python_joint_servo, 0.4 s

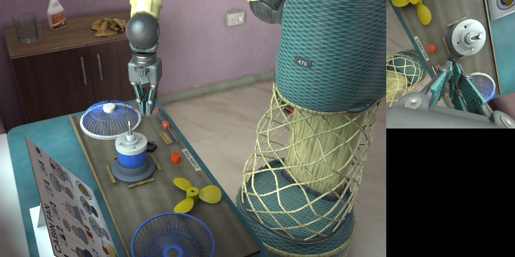R joints 145 24 21 110 -43 -51 7, 696 -215 188, -1 -1 -100, 48 -88 0, 7. Torso joints 556. Camera 1384 551 864, -61 -53 -59, -66 75 2
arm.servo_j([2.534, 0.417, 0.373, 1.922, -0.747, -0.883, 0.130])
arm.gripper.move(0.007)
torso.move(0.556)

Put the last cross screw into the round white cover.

arm.servo_j([2.398, 0.391, 0.558, 1.681, -0.768, -1.057, -0.246])
arm.gripper.move(0.000)
torso.move(0.555)
